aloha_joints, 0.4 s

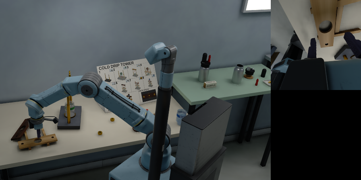R joints -32 50 -5 76 -13 63 -56, 601 308 85, 1 0 -100, 91 -42 0, 68. Torso joints 416. Base. Camera -627 1089 1159, 54 -69 -49, -76 -64 6
[-0.565, 0.879, -0.084, 1.324, -0.218, 1.097, -0.973, 0.94, 0.416, 0.000, 0.000, 0.000]

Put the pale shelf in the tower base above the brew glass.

[-0.573, 0.910, -0.089, 1.285, -0.230, 1.117, -0.969, 0.94, 0.416, 0.000, 0.000, 0.000]
